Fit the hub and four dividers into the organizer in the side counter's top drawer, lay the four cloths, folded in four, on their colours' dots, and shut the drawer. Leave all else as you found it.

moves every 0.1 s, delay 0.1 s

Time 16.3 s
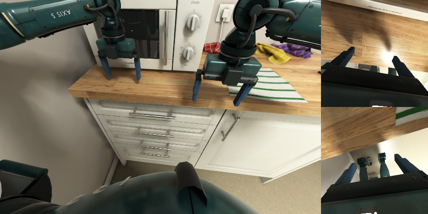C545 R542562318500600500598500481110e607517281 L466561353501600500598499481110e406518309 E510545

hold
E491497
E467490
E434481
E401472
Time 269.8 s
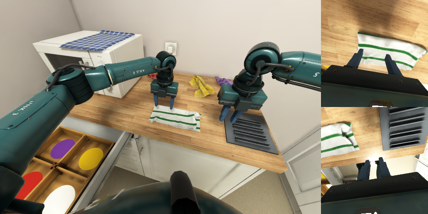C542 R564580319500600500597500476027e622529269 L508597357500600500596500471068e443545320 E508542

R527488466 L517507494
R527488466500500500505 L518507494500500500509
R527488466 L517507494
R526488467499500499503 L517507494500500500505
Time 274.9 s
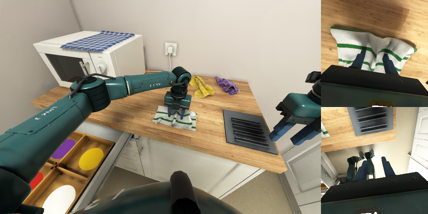C542 R583571294501600499597499476040e634532243 L521609352500600500596500471050e452551319 E508542

hold
hold
hold
L499504500499500501495
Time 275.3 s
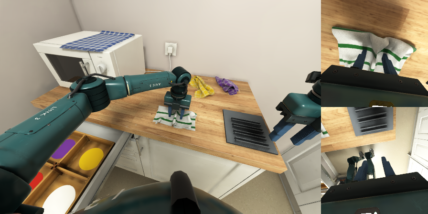C542 R583571294501600499597499476040e634532243 L521609352500600500596500471045e452551319 E508542

hold
hold
hold
L499504500500500500494
hold
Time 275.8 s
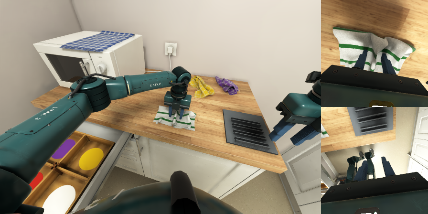C542 R583571294501600499597499476040e634532243 L521609352500600499596500471040e452551319 E508542

hold
L499504501500500501500
L499504501500500501495
hold
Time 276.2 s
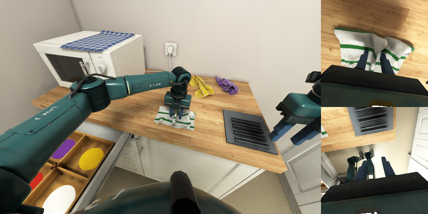C542 R583571294501600499597499476040e634532243 L521609352500600500596499471030e452551319 E508542

hold
hold
L498504500500500501494
hold
hold
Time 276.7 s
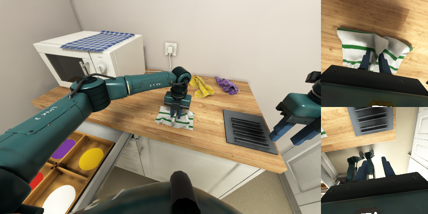C542 R583571294501600499597499476040e634532243 L521609352500600500596500471024e452551319 E508542

hold
L499505500500500500495
hold
L499504500
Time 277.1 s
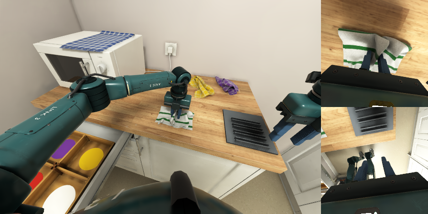C542 R583571294501600499597499476040e634532243 L521609352501600500596499471020e452551319 E508542

hold
L499504500499500501495
hold
hold
hold
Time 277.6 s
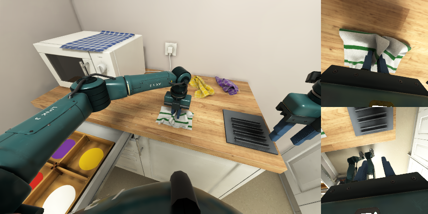C542 R583571294501600499597499476040e634532243 L521609352500600499596499471015e452551319 E508542

L499504500500500500495
hold
L499504500500500501497
hold
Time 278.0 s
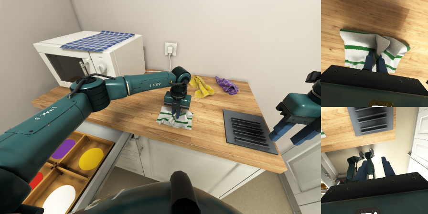C542 R583570294501600499597499476040e634532243 L521609352501600500596499470008e452551319 E508542

hold
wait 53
L498501501
L498496501500502500500
L499489500500503500495
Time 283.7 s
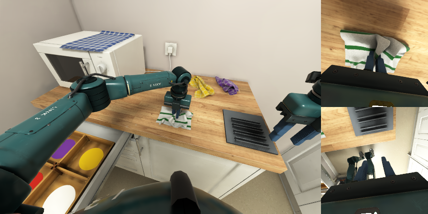C542 R583571294501600499597499476040e634532242 L520608352500600500595500469007e452551319 E508542

L500484500500503500500
L500482500500503500500
L500483500500504500500
L500485500
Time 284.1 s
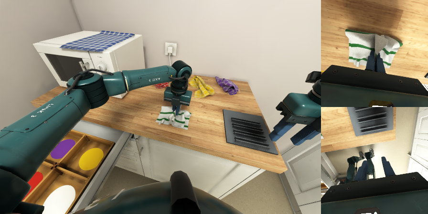C542 R583570294501600499597499476040e634532243 L520602352500600500594500466003e452548320 E508542

L501491500500502500500
L501495500
L500498500
hold
